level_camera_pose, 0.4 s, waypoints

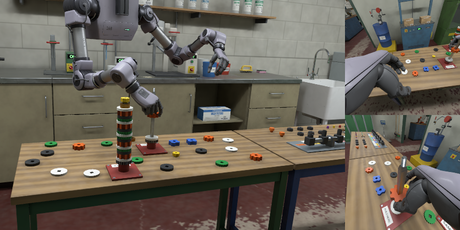R -67 328 1332, 16 89 43, 90 5 -44, 29, tips 16 15 124, 23 74 125, 5 45 63, -12 43 56, -28 40 51. L 228 171 1721, -40 89 -21, -55 -5 83, 45, tips 15 -17 124, 23 -77 125, 5 -77 125, -11 -40 66, -27 -38 59. Base. Camera 493, 1 24 97, 100 -6 0
R483582583516589543590505456029t500500500i500500500m500500500r500500500l500500500 L557543680460589479445495583045t500500500i500500500m500500500r500500500l500500500 B500500500

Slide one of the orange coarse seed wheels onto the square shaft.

R483602583517589542589504455014t502511498i499489498
